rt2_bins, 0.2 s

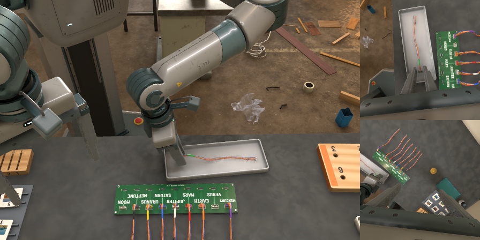R 583 -297 293, 0 0 -100, 0 -100 0, 128. L 539 -5 37, 14 22 -97, 85 -52 0, 22. Camera 956 -318 781, -52 39 -75, 61 80 -1

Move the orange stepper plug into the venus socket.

0 128 128 128 128 128 128 0 130 128 146 128 128 119 212
